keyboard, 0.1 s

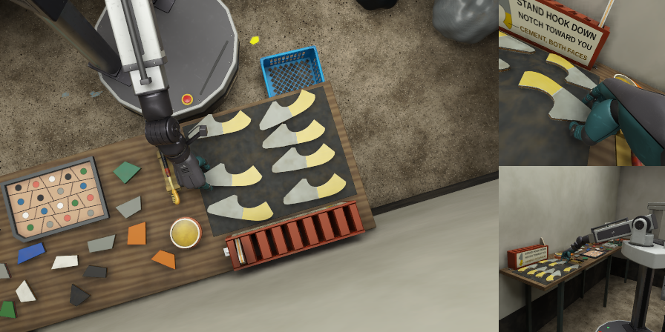R -126 1325 96, 28 96 7, 20 1 -98, 20, tips 18 29 122, 15 91 122, 6 36 86, -9 31 78, -18 32 70. Base. Camera 2144, 0 100 9, 100 0 0

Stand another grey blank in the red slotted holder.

-
